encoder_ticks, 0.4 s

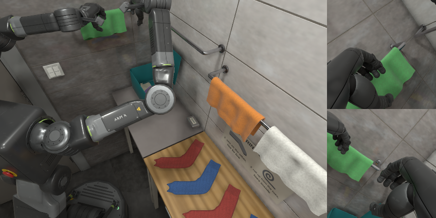R joints 114 60 -65 76 109 -70 -12, 518 -324 1450, 43 32 -84, 68 50 54, 41, tips 15 19 124, 21 75 126, 4 75 126, -13 76 122, -28 78 109. L joints 124 -9 -86 71 48 -88 80, 531 -151 1407, 62 2 -79, -79 -3 -62, 41, tips 15 -18 124, 21 -75 125, 4 -75 125, -13 -75 121, -27 -77 109. Torso joints 375. Base. Camera -252 -605 1755, 67 14 -73, 21 -98 0
3347,2728,1311,2910,3287,1255,1911,41,15,19,124,21,75,126,4,75,126,-13,76,122,-28,78,109,3460,1949,1075,2852,2592,1046,2958,41,15,-18,124,21,-75,125,4,-75,125,-13,-75,121,-27,-77,109,375,0,0,2048

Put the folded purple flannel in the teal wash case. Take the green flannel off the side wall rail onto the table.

3336,2593,1312,2778,3270,1272,1866,41,15,19,124,21,75,125,4,75,125,-13,76,122,-28,78,109,3487,1956,1076,2826,2601,965,2955,41,15,-18,124,21,-75,125,4,-75,125,-13,-75,121,-27,-77,109,375,0,0,2048
